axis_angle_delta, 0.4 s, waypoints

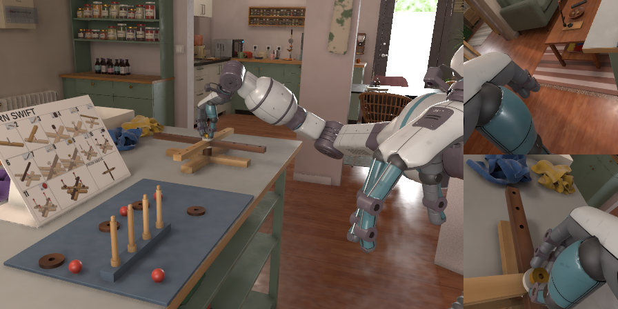R 416 -917 962, 2 0 -100, 14 -99 0, 20, tips 21 38 153, 34 77 154, 8 79 154. L 586 138 1089, 0 0 -100, -100 0 0, 119, tips 21 14 152, 30 -130 154, 6 -130 154. Base. Camera 1025 495 1331, -43 -86 -28, -90 44 3

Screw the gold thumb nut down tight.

right position: 0.1 -0.1 0.0; rotation: -0.01 0.02 1.00 39.5; gripper: 2.4; thumb: 0.0 -0.3 0.0; index: -0.1 0.3 0.0; middle: 0.0 0.3 0.0
left position: -0.1 0.0 0.0
base: 0.0 0.0 0.0
